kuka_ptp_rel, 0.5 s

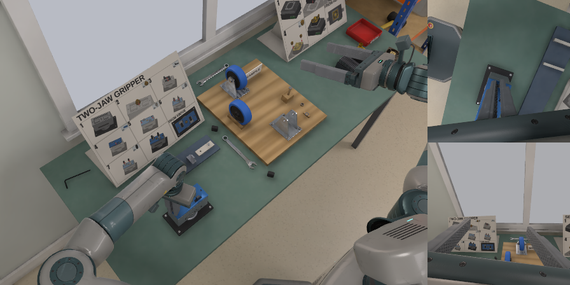R joints 83 78 -29 144 74 -81 -111, 500 -342 515, 94 17 -30, 10 -97 -24, 128. L joints 99 31 -105 110 -86 78 -165, 552 114 113, -1 0 -100, 89 45 -1, 7. Torso joints 656. Base. Camera 173 350 1212, 37 -38 -85, -66 -75 4

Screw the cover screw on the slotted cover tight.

R: PTP_REL {A1 0.22, A2 -0.06, A3 0.07, A4 -0.10, A5 0.20, A6 -0.16, A7 -0.07}
L: PTP_REL {A1 0.98, A2 -0.04, A3 -1.04, A4 0.19, A5 0.45, A6 -1.08, A7 46.38}
L: GRIP(22.2)
SET_torso({t1 -1.2})
